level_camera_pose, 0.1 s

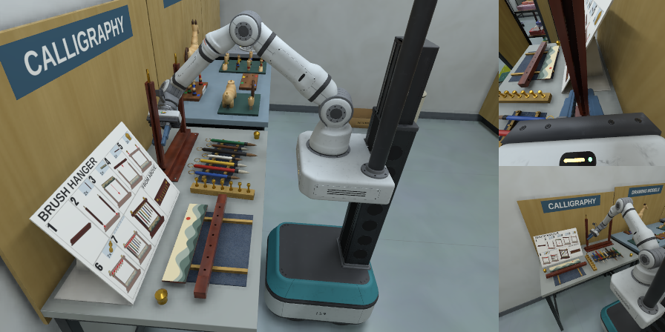R -302 545 947, -7 50 -86, -100 -1 7, 21. Base. Camera 687, 1 56 83, 100 -2 0
R424636487493550414400499507021 B500500500

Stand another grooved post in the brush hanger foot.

R425637487493550414400499507000
